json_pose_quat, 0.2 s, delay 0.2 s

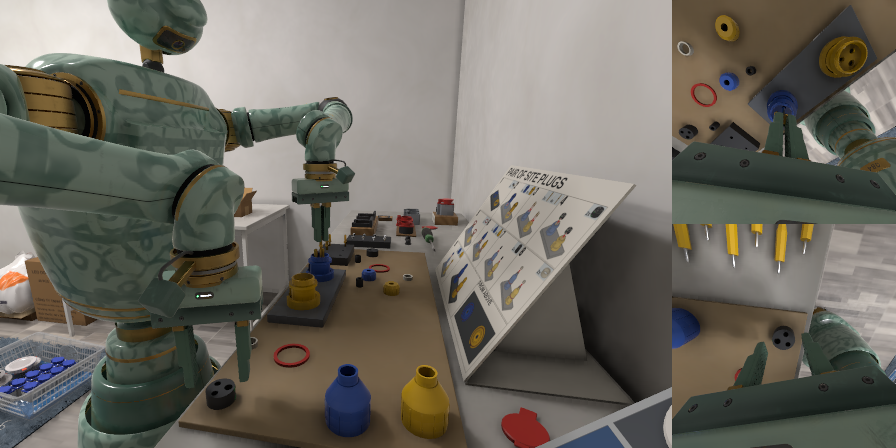R 369 -303 49, 1 0 -100, -94 -34 -1, 49. L 409 53 123, 0 0 -100, -82 -57 0, 5. Camera 572 -614 303, -19 96 -22, 98 19 -1
{"right": {"position": [0.369, -0.303, 0.049], "rotation": [0.002, -0.818, 0.575, -0.002], "gripper": 0.049}, "left": {"position": [0.409, 0.053, 0.123], "rotation": [0.001, 0.886, -0.463, 0.000], "gripper": 0.005}}

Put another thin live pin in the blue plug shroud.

{"left": {"position": [0.409, 0.053, 0.097], "gripper": 0.000}}
